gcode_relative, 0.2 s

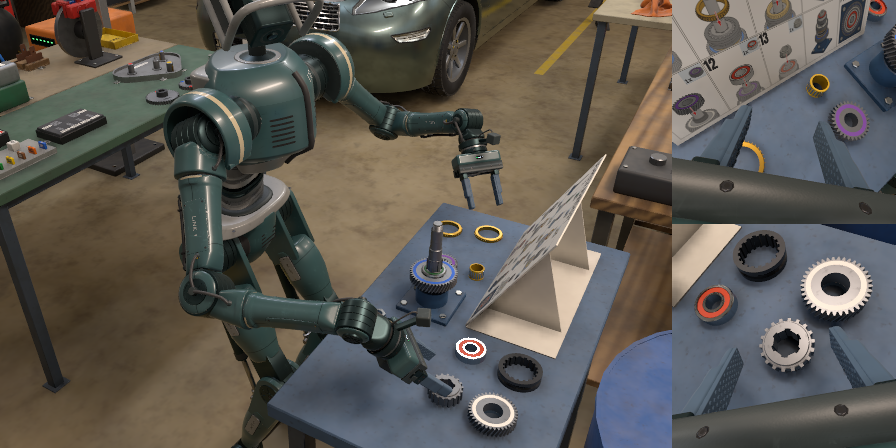R 596 -278 869, 54 47 -70, 66 -75 1, 84. L 496 245 929, 48 -50 -72, -72 -69 -1, 61. Base. Camera 894 -1123 1756, -43 72 -54, 86 51 -1

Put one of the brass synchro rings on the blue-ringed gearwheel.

T2 G91 G1 X-3.9 Y18.1 Z-17.1 A0.0 B0.0 C1.2 S88.1
